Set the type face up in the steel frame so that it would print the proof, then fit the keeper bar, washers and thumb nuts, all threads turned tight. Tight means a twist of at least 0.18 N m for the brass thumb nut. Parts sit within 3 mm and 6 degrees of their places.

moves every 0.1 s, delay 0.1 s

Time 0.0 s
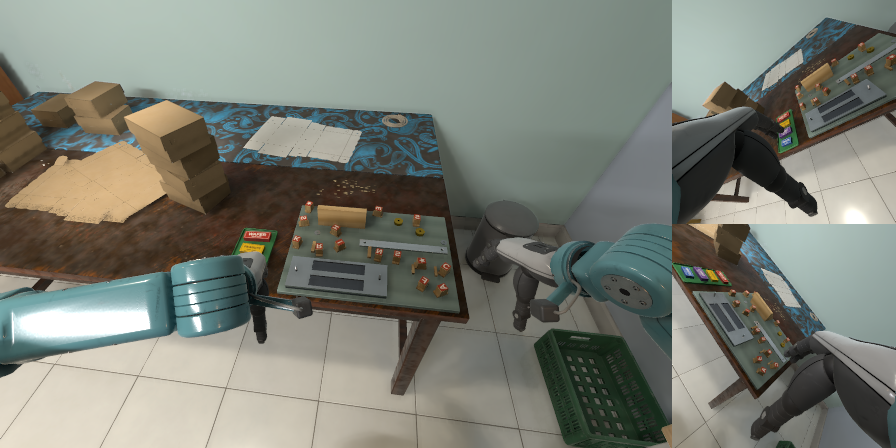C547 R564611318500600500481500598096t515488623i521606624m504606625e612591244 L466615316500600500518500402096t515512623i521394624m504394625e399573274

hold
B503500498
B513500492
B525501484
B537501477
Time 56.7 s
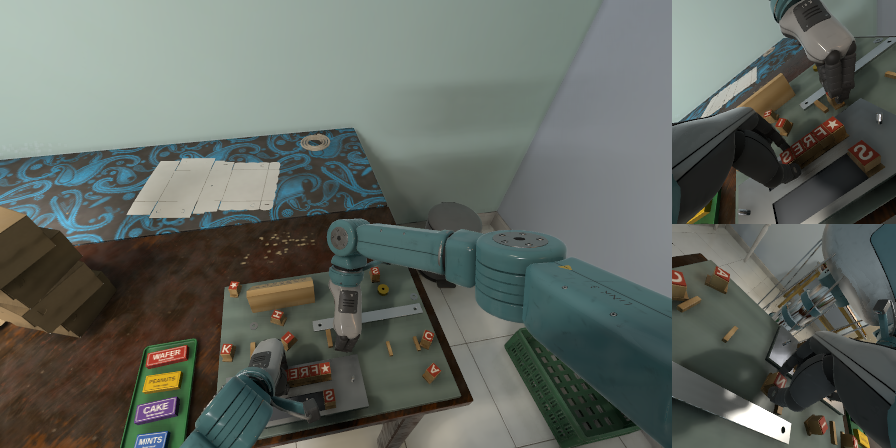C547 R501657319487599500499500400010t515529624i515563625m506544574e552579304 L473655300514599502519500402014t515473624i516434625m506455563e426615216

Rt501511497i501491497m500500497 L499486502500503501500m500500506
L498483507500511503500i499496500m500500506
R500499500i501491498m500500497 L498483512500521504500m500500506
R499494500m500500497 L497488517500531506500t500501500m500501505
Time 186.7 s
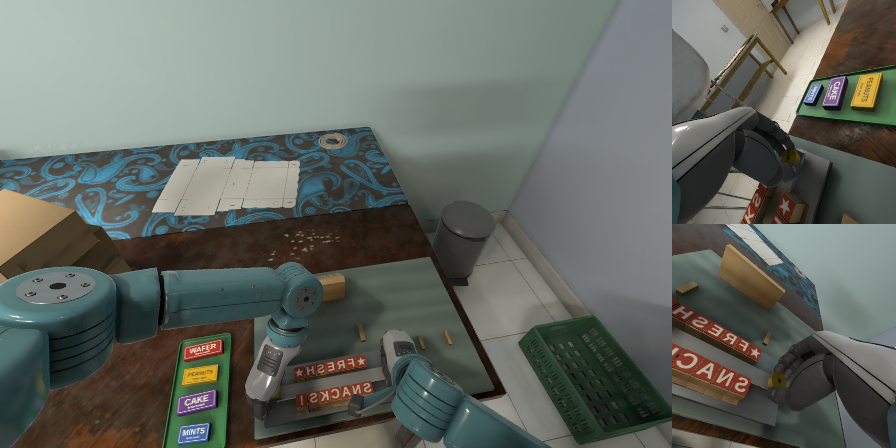C547 R523655303499600500528501596019t515529624i524564625m507564624e577613237 L469655294501600500556499583019t515471624i524437625m506436625e431573285

R500500500500511499500 L500501500500511501500
hold
hold
R500501500500498499500t501510498i499498500m499496499 L501500500500497500500t501491498i499505499m500505499
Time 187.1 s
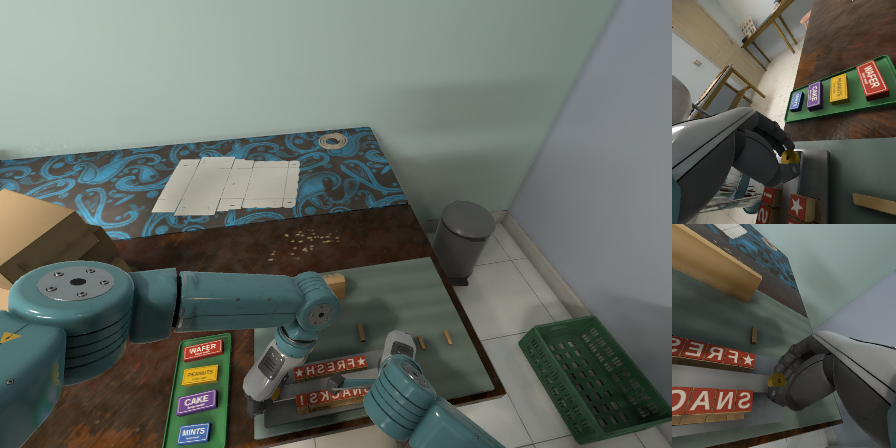C547 R523655303500600500537500593019t516529624i524564625m507564624e573614236 L469655294500600500564500576019t514471624i524438625m506436625e433573286

R500501501500494499500t500503500i500499500m500499500 L501500500500493500500t501497500i500502500m500502500
R500500501500485500500t500499500i500501500m500501500 L500500500500485500500t500501500i500499500m500499500
R500499501499475500500t500499500 L500500500500475499500t500501500e488502498
R500499500499461500500t499499500i500502500m500502500 L501499500500461499500t500502499i500498499m500498499
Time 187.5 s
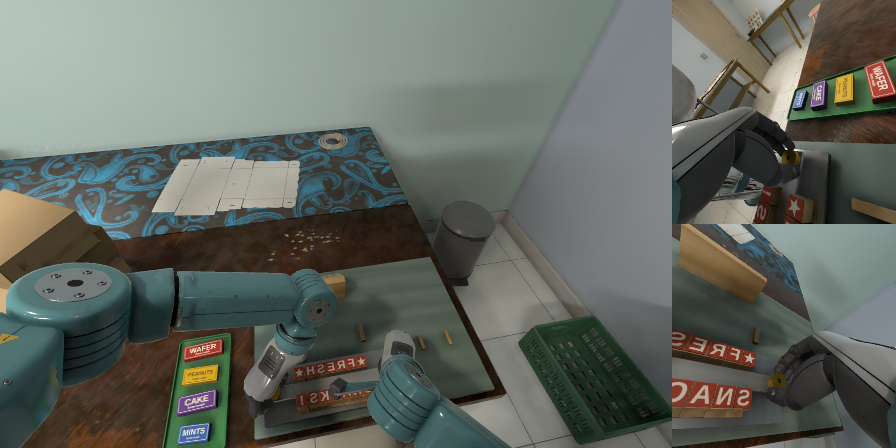C547 R523655303501600500518500598023t516527624i524565625m507565625e580612238 L469655294500600500547500588022t514473624i524436626m507435626e430574285

R499498500500450500500t499498500i500503500m500503500e559473529 L501498500500450500500t501502500i500497500m500498500
R500498499500444501500t499499499i500502500 L501498500500446500500t501503500i500496500m500497500
R500499499499443501500 L500499500500445500500t500502500e458505485
R499499499498443501500 L499500500500445499500t500501500m500498500
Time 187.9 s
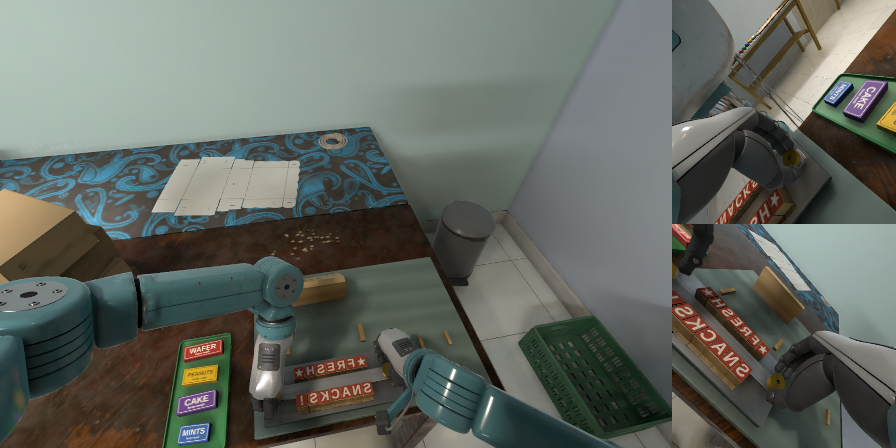C547 R523655303501600500454500589027t516526624i524567625m507567625e602599253 L469654294499600501483499599027t514475624i524433626m507432625e416576280

R499499499499444500500t500499500m500501500 L499500500500445499500i500498500
R501499500499448501500i500501500 L500500499500448499500t501500500e458502475
R501499500499451501500m500502500 L500500499500452500500
R501499501499452501500 L500500499500454500500i499500500
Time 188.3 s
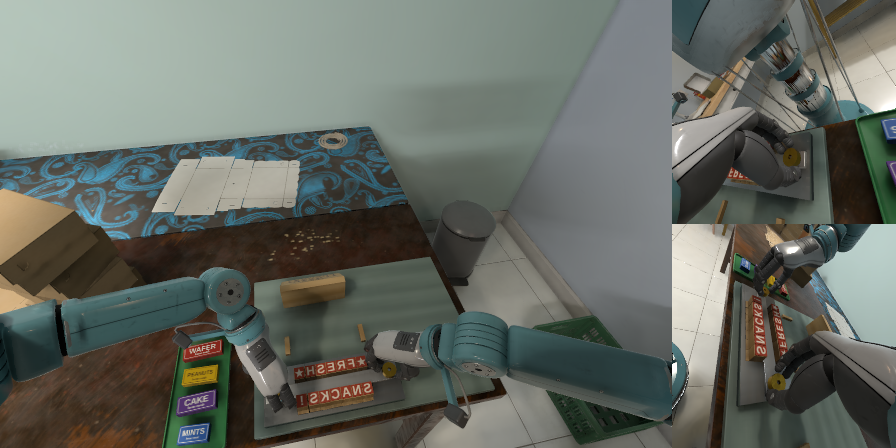C547 R523655303502600500403502523028t516525624i524568625m507568625e609584273 L469654294499600500414499551030t515476624i524430626m507431625e399577270

R500499500499452500500i500501500 L500501499501453500500
R499499500499452501500 L500500499501452499500e474506469
R499499500499451501500 L501499498500452498500e481522458
R499499500499451501500 L501500499500452499500e491535450
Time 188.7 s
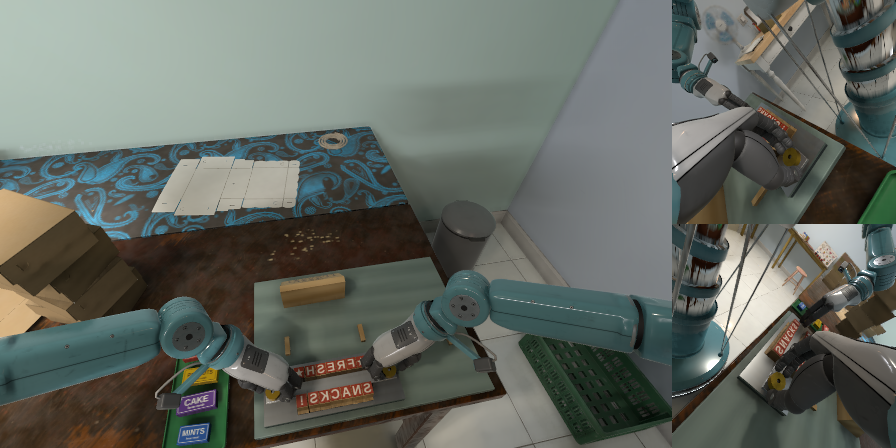C547 R523655303501600501407501463029t516525624i524569625m507570625e601581286 L469654293499600501400499494030t515475624i523431626m507431625e388581257

R499499499499450500500 L500501500500451500500
R500499499499450499500 L500500501500449500500
R500500500499448499500 L500500501501447500500
R500500500500446500500 L500500501501445500500
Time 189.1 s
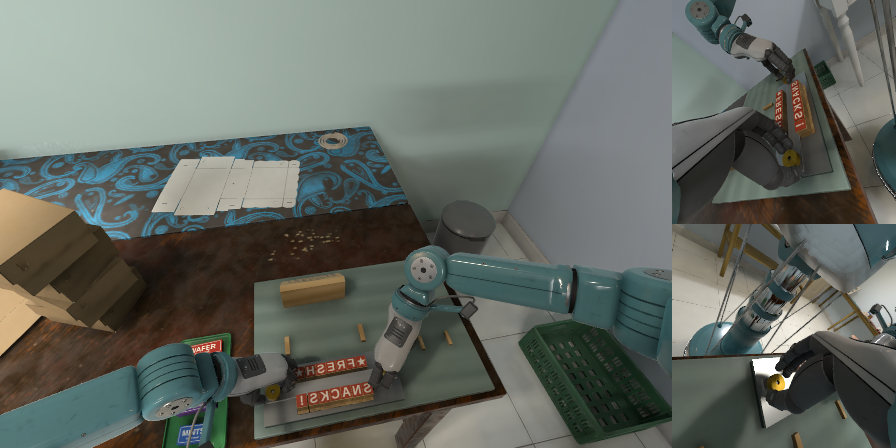C547 R523654303501600500455500411029t516525624i524569625m507570625e586582296 L469654293500600500429500430030t515475624i523431626m507431625e392596237

R500500500500444500500e458493522 L500500500501444500500
R500501500500444499500 L500501500500443501500
R500502501500445499500e462491515 L500502500500443501500
R500502500500446500500 L500503499500444501500
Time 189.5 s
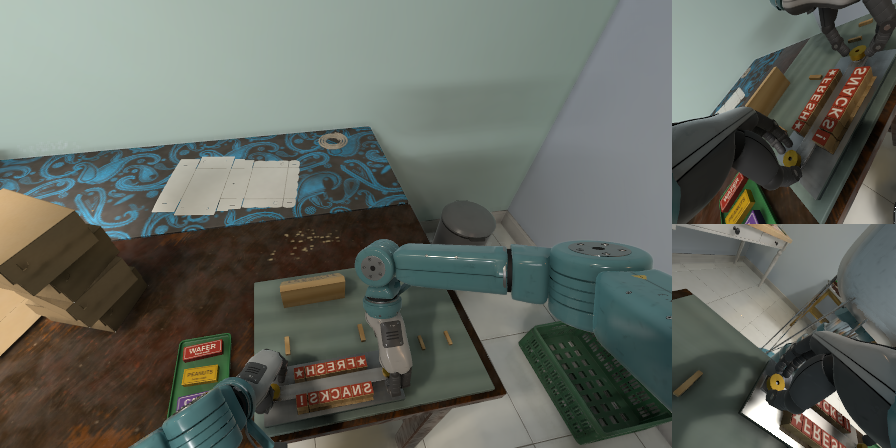C547 R523654303500600500534500406029t516525624i524569625m507570625e569579303 L469654294501600500502500400030t515475624i523431626m507431625e413611224

R500501501500454500500 L500503498500453501500e555514495
R500502500500465500500 L501503498499464501500e539507504
R500501500500480500500 L501502499499479501500
R500501500500492500500
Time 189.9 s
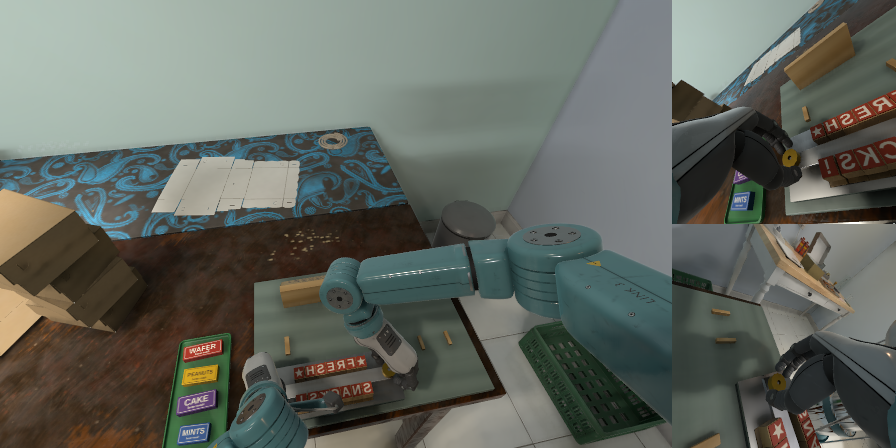C547 R523655303500600500581500442029t516525624i524569625m507570625e562577305 L469655293500600501559500420030t515475624i523431626m507431625e430615224

R500500500
L500500499500500500500
hold
hold
R499500500500503500500t500503500i500497500m500496500 L501500500500503500500t500497500i500505500m500505500
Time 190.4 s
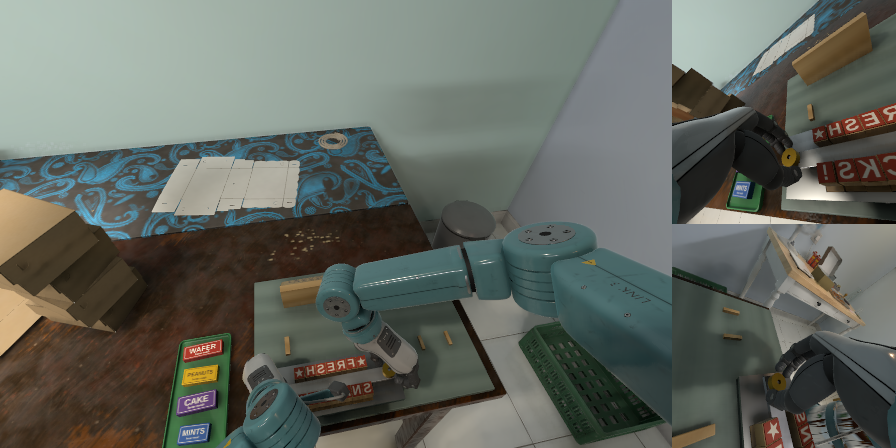C547 R523655303500600500583500445029t516525624i524569625m507570625e562577305 L469655293500600501562500422030t515475624i523431626m507431625e430615224

R499500500500506500500i500491500m500491500 L501500500500506500500t500496500
R500500500500514500500t500503500i500496500m500496500 L500500500500514500500i500506500m500505500
R500500500500525500500t499503500i500496500m500496500 L500500501499525500500t500497501i500506500m500506500
R500500500500539500500t500501500i499500500m499499500 L500501501499539500500t500499500i500502499m500502499e453488506
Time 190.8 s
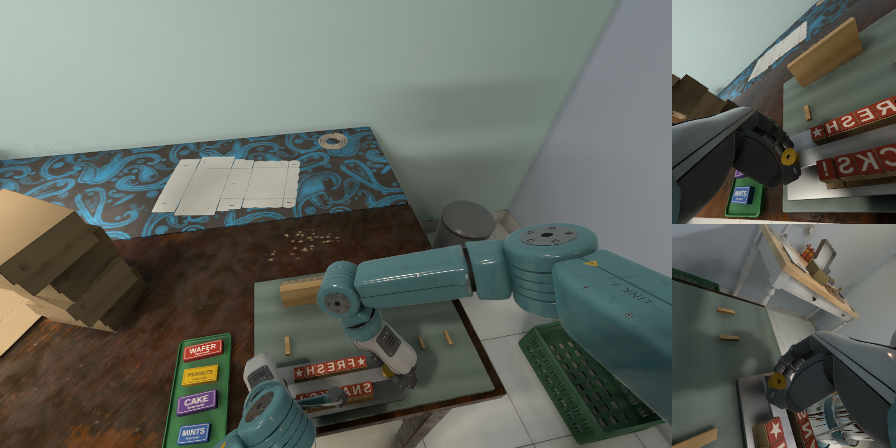C547 R523655303500600500574500433022t515527624i524564625m507565625e564578304 L469655293500600500549501413022t515473624i524435626m507435626e424614224

R500500500500549500500t501506499i499497500m499496499 L500501500500549500500t500494498i500503498m500503498
R500501500500554500500t502510498i499495499m499495498 L500501499500554500500t501488496i499504498m500504497
R500501500500555500500t502508498i500496498m500496498e537503488 L500500499500555499500t501488496i499505498e444468524
R500500501501555500500t501509498i499494498m500495498 L500500500499556499500i499506499m500505498
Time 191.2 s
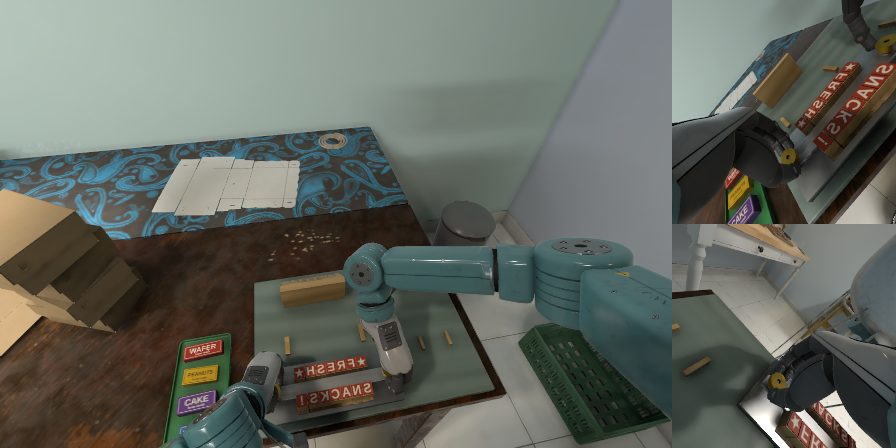C547 R523655303501600500502500400020t515528624i524563625m506563625e577581300 L469655293499600501471500404019t516471624i524436625m507436625e400604230

R501500501500555500500t501510497 L500500500499555499500m500506498
R501500500500553501500t501511497i499493498m500494498 L500500500499553499500
R501500500500551500500t502512497 L500500500499551499500
R501500500501549500500e536495477 L500500500499549500500
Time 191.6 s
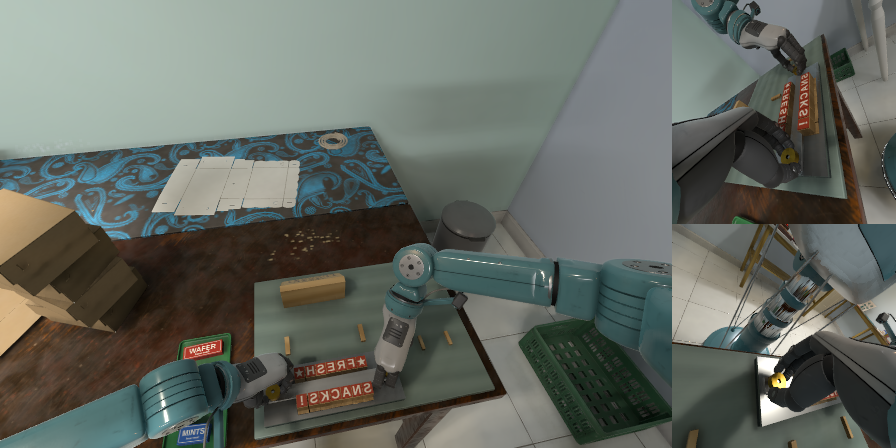C547 R523655303501600500431500428019t515529624i524563625m506563625e594581291 L469655293500600501412500453019t516471623i524437625m507437625e388587247

R501500500501546500500 L499500500499546500500
R501501500501545501500m500493498 L499500500499545500500
R501501499500547500500e525506468 L500500500499548500500
R500500499500549500500e519520456 L500500500499550500500t499490498i499507498
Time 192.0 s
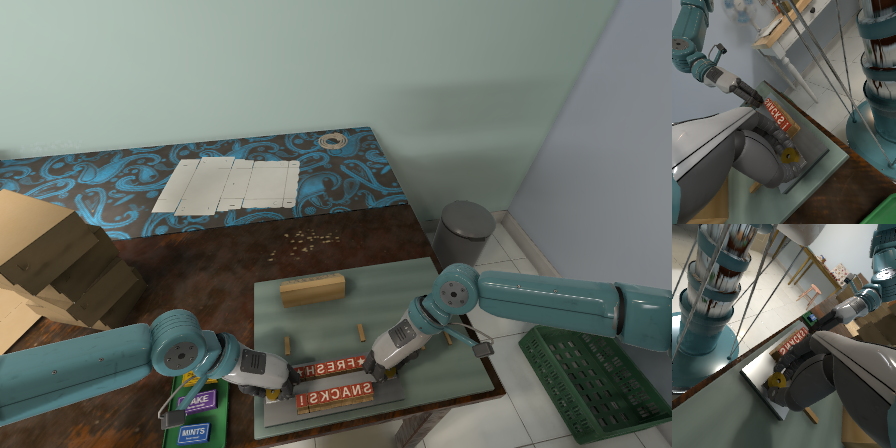C547 R523655303501600500402501479019t515529624i524564625m507564625e606581281 L469655294500600501400500509019t516470623i524436626m507436625e393579263

R500501499501549500500e511526451 L500500500499550500500
R500501499501549500500 L500500500500550500500
R500501499501551500500 L500500500500552501500
R499501499501554500500 L500500500500554501500
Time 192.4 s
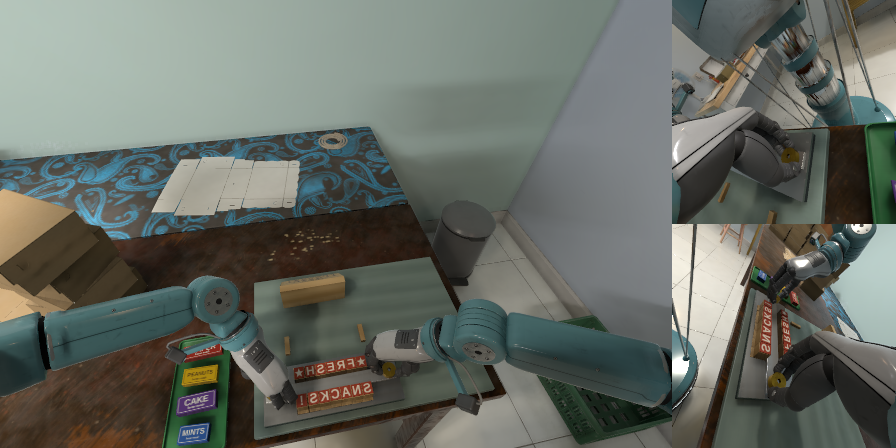C547 R523655303500600499412501548019t515529624i524563625m507563625e608592261 L469655294501600501432500573019t516470624i524436626m507436625e407578275

R500500499501556499500 L500500500500556501500
R500500499501556499500 L500500500500557501500
R500501500501556499500 L500500500500556501500e542492517
R500500500500556499500 L500500500500555502500
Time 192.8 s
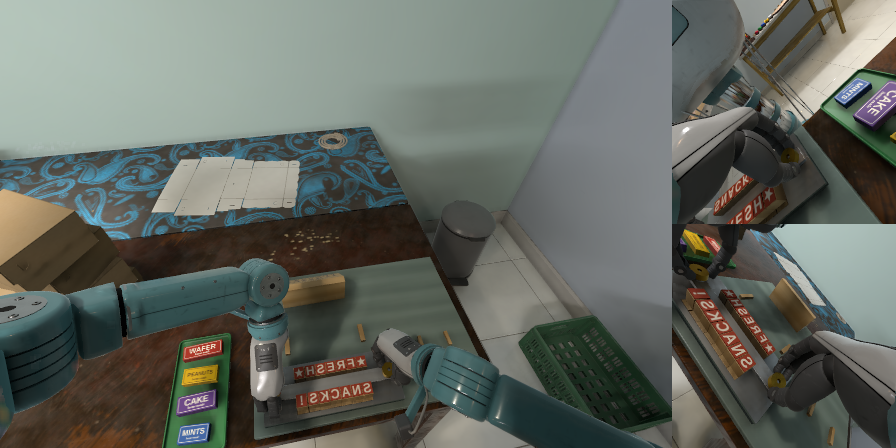C547 R523655303500600500473500596019t515529624i524563625m507563625e590608240 L469655294501600501505499600019t515470624i524436625m507436625e424576282

R500500499500548499500 L500500500500547501500
R500500499500536499500e455512489 L500500500500536501500
R499500499500521499500 L500500500500521501500
hold
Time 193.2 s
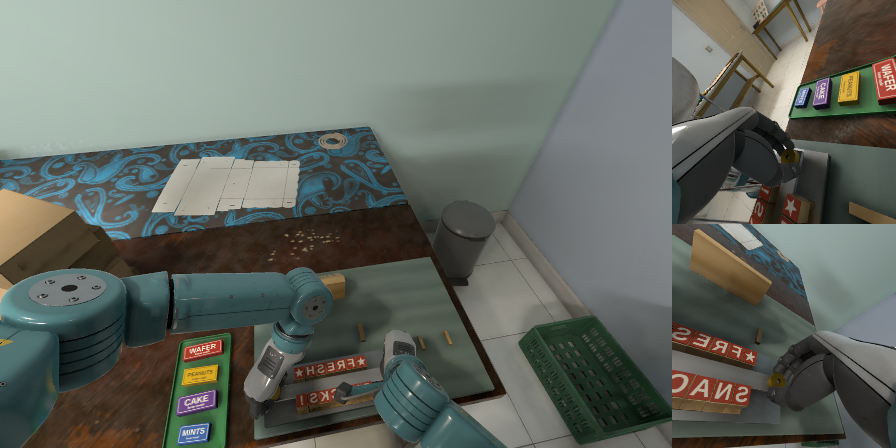C547 R523655303500600500536500593019t516529624i524563625m507563625e571614233 L469655293500600500563500577019t515471624i524437625m507436625e432574285

hold
R500500500500498499500t501510498i499494499m499495498 L500499500500497500500t501491498i499505499m500505499
R500500500500494499500t501504499i499498499m500498499 L500499500500494500500t500496499i500502499m500502499
R500499500500485500500t500499500i500501500m500501500e521495506 L500499500500485500500t500501500i500499500m500500499
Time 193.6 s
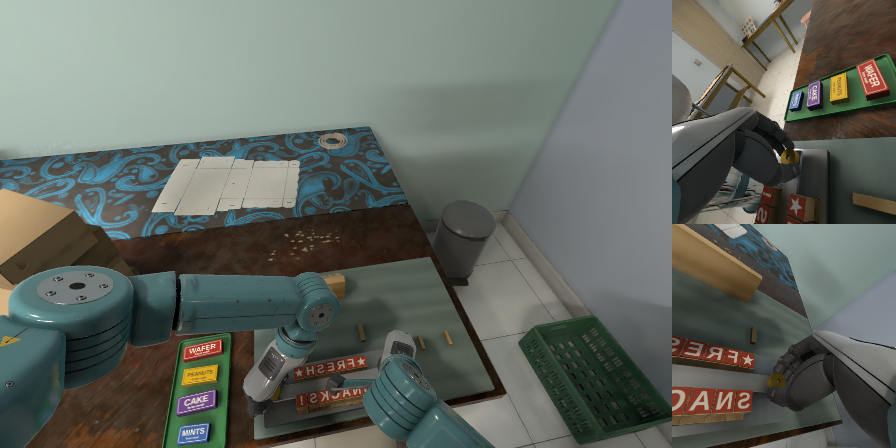C547 R523655303501600500534500594019t516528624i524563625m506563625e571614233 L469655293500600500562500579020t514471624i524437625m507436625e432574285

R500499500500475500500 L500499500500474500500m500499500
R500498500500462500500t499498500i500501500m500502500 L501498500500461500500t501501500i500498500m500498500
R499498500500451500500t499498500i500502500m500502500e560476530 L501498499500451499500t501502500i500497500m500498500e471505492
R499498500499445501500t499497500i500503500m500503500 L500498500500445499500t501503500i500497500m500498500
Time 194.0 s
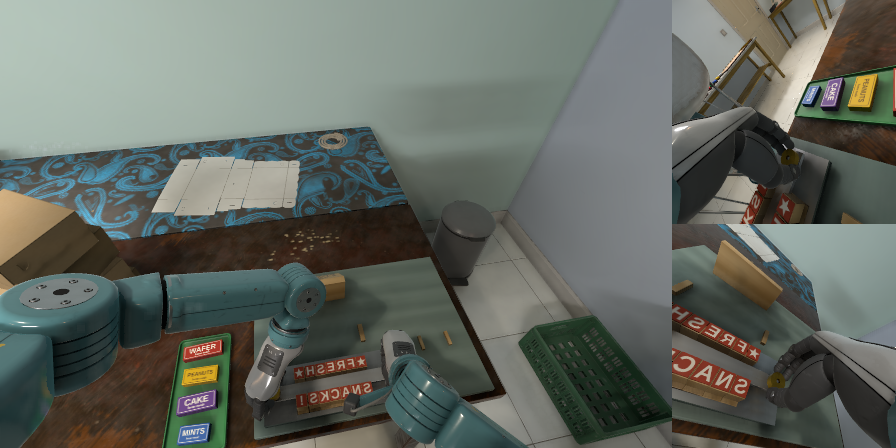C547 R523655303501600500492500600024t516526624i524565625m506565625e590608241 L469655294500600500524500597024t514473624i524435625m507433625e425576282

R500499500499444501500 L500499500500444500500i500497500m500498500
R500499500499444501500t500499500 L500500499500445500500e457506480
R500500500499445501500m500503500 L500500499500445499500i500498500m500499500
R501500501499448501500i500501500m500502500 L500500500500447499500
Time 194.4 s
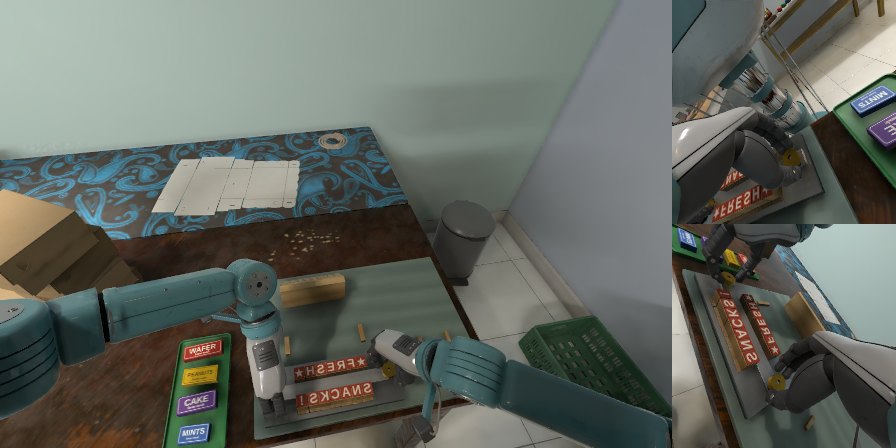C547 R523655303501600500422501563028t516524624i524568625m507567626e608592262 L469654293499600500446499584029t515475624i524432625m507432625e407579274

R501499501499451501500 L500500500500450499500e462502473
R501499502500451500500i499501500 L500500500500451500500
R500499502500450500500t499500500 L500501499500451500500
R499499501499450500500 L500500498500452499500e475510465
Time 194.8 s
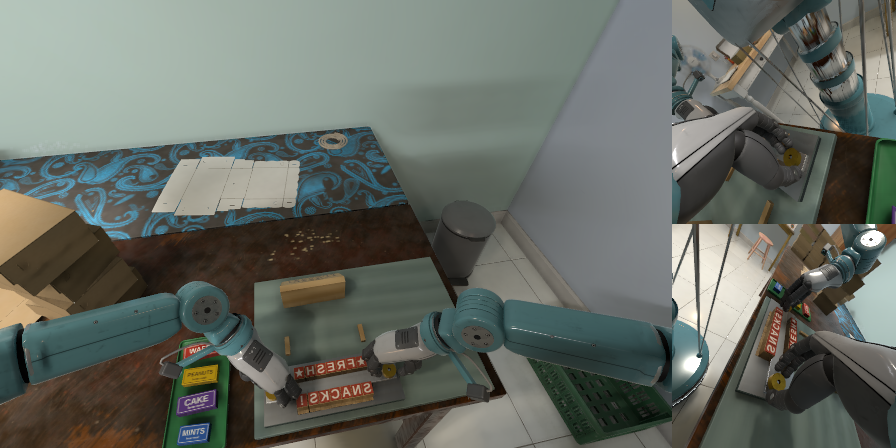C547 R524654303501600501401501486030t516524624i524569625m507569626e606582279 L469655294499600500401499517030t515475624i524431625m507431625e392579263

R499499500499453501500 L500500498500454499500e483518461
R499500500499454500500 L500500499500454500500
R499500500499452500500 L501500500501453500500
R499500500499450500500 L501500500501451500500
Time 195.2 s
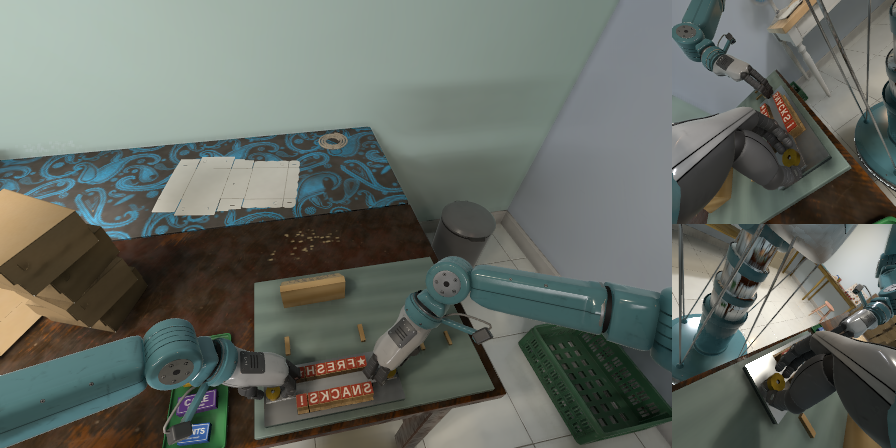C547 R523655303500600500426501433030t515524624i523569625m507569626e594583290 L469655293499600499409499459030t515476624i524431625m507431625e388588247

R499500500500448500500 L500500500501448500500
R499500500500446499500 L500500501501445500500
R500500500501445499500e458492524 L500501501501443500500
R500501501501444499500 L500501501500443501500
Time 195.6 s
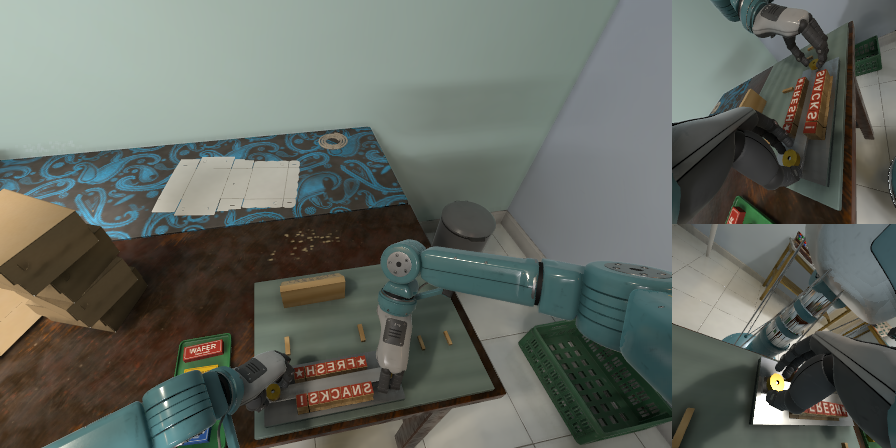C547 R523654303500600499493499400030t515524624i523569625m507569626e577582299 L469654293501600500462500408030t515476624i524431625m507431625e400604230

R500502501500444499500 L500502500500444501500
R500502500500445500500 L500503499500445501500e563523487
R500502500500454500500 L501503498500453501500
R499502500500465500500 L502502499500464501500
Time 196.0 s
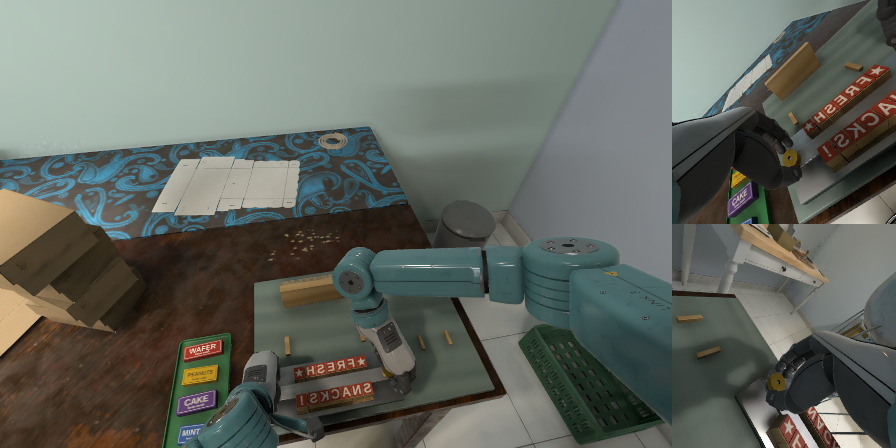C547 R523655303500600500572500430030t515524624i523569625m507569626e565580304 L469655294501600501546500411030t515476624i524431625m507431625e424614223

R499501501500480500500 L501501499499479501500
hold
hold
hold
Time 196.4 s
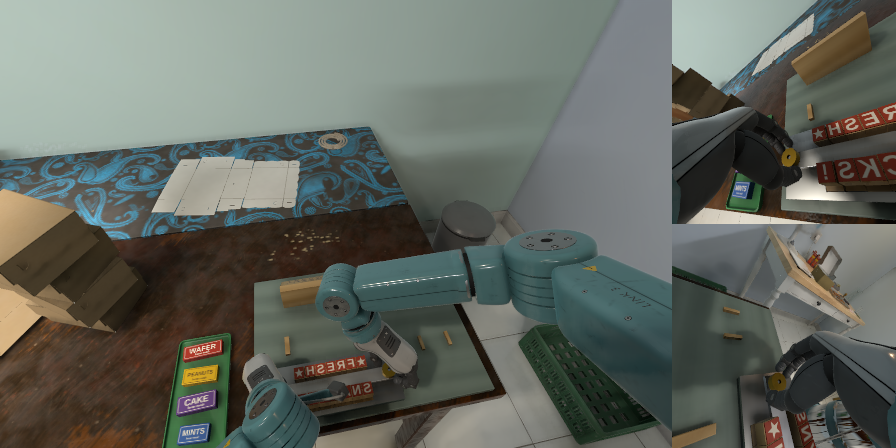C547 R523655303500600500583500444030t515524624i523569625m507569626e563579304 L469655293500600500562500421030t515476624i524431625m507431625e431615223

R500500500500502500500t500501500i500499500m500498500 L501500500500502500500t500499500i500502500m500502500
R500500500500506500500t500505500i500496500m500494500 L501500500500506500500t500495500i500505500m500505500
R500500500500515500500e504499500 L500500500500515500500
R500501499500525500500t500504500i500495500m500494500 L500500500500525500500i500505500m500505500
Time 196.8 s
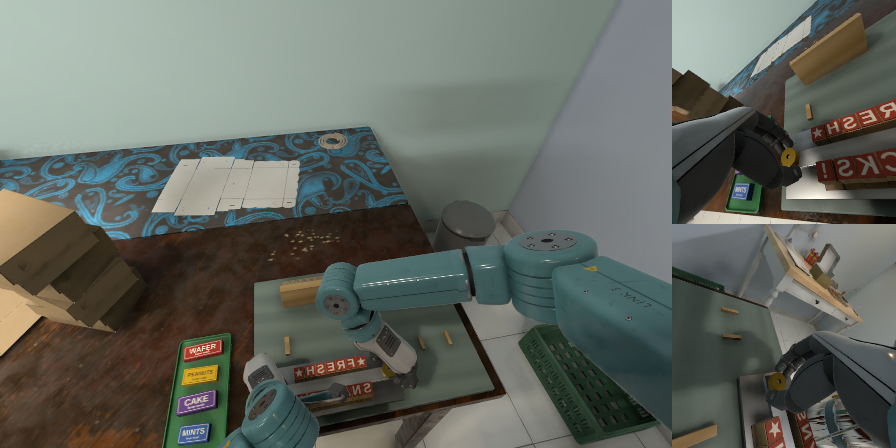C547 R523655303500600500579500439025t515527624i523567625m507566626e563579304 L469655293500600500557500418024t515473624i524434625m507434626e428615223

R500500500501538500500t500499500i500495500m500500499 L500500500500538500500t500501500m500501500e453489506
R501500500500549500500t501500500i501500500m500498499 L500500500500549500500t500496499i499502499m499502499
R501500501500554500500t501506499i500499500m500497499 L500501500500554500500t501490498i499504499m499504498
R500501500500555500500t502511498i499498499m500494499 L500500499499555499500t501487496i499505498m500506497
